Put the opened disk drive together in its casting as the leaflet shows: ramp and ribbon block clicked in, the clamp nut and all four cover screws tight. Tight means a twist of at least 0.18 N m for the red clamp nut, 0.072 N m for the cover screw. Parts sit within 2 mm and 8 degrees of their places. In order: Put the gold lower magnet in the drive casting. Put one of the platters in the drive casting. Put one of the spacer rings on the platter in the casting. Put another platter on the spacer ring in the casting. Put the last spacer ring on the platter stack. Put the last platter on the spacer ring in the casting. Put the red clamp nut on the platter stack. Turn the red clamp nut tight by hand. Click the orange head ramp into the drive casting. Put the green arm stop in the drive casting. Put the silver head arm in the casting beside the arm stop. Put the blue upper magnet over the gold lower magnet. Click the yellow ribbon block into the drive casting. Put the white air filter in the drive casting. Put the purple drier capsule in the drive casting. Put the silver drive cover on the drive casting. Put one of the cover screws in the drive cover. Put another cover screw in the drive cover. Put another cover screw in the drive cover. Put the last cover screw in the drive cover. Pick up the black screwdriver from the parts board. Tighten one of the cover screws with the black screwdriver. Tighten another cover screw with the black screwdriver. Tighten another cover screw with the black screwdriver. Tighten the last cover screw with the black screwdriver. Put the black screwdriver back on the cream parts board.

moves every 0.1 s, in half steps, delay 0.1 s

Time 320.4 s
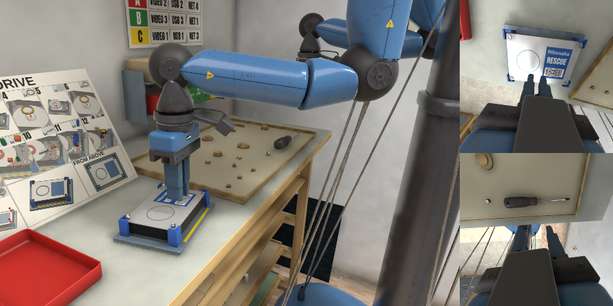C521 R563554498500600500538500593040e637504467 L481572378500600500536500593013e561515383

B480498500
B466496500
L512502498 B454494501
B445492501
B442492500
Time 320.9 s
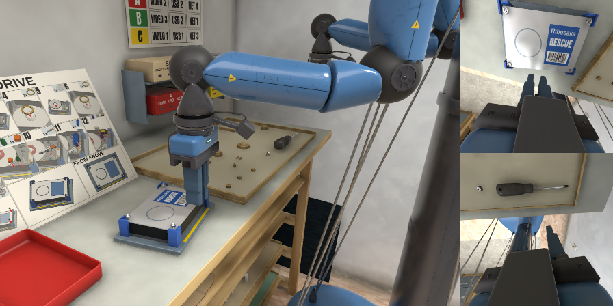C521 R575555495501600499538500593040e650504464 L493573375501600500535500593013e574515380

B442493500
B447493501
B454494501
B465495500
B478497500
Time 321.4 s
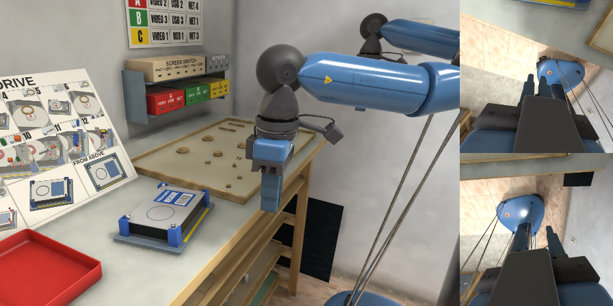C521 R607554488500600500537500593040e679504458 L525572368500600500535500594013e604515374

B491499500
hold
hold
hold
hold
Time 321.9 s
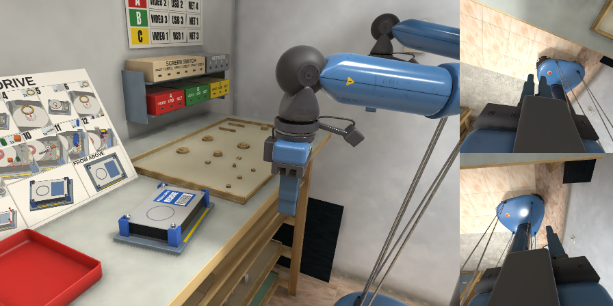C521 R612554487500600500537500593040e685504456 L530572367500600500535500594013e610515372

hold
hold
hold
hold
hold
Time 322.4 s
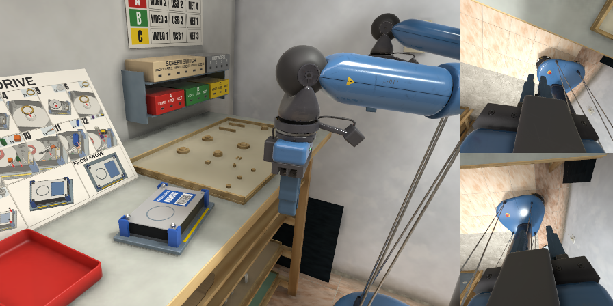C521 R612554487500600500537500593040e685504456 L530572367500600500535500594013e610515372

R498502501 L499504515500504500504
L503502535500510500506
L506504565500516500500
L507506594500524500511
L505508614500530500500
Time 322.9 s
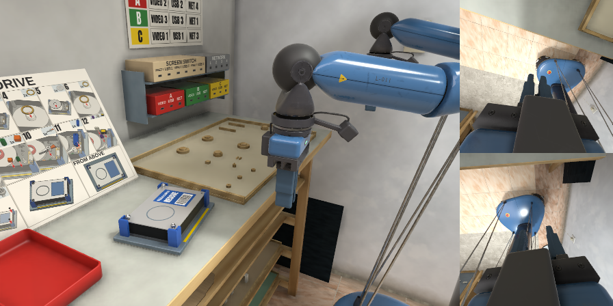C521 R612554487500600500537500593040e685504456 L530571375500600500542500591013e610515372

L502510623502532499506
L503508627502532499500
L504508629502532499506
L506508628502532499500
L506506628502532499503
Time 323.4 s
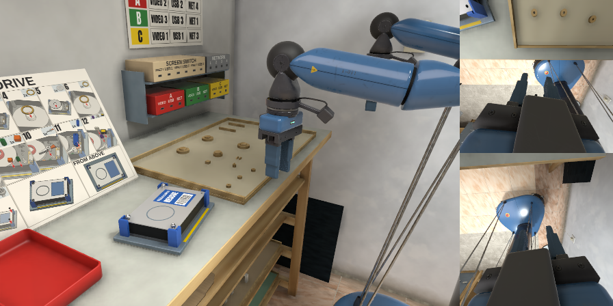C521 R612554487500600500537500593040e685504456 L531572408500600499566500575036e603515374

L506506628502534499500
L504508629502534499500
L504508631502534499500
L504506629502532499500
L504506623502530499500
